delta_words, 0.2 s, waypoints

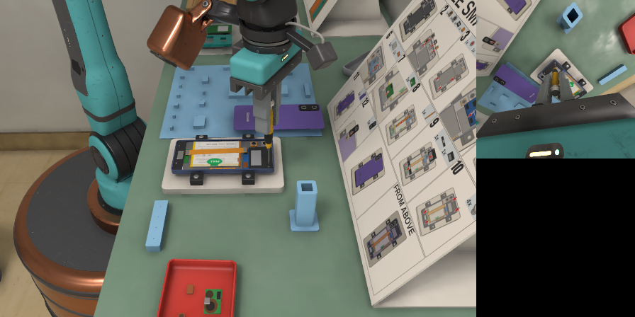R 28 387 522, 0 100 0, -53 0 -85, 15. Camera 1364, -2 66 75, 100 3 0

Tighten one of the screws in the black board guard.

R up 4 near 1 ccw 7 close 15
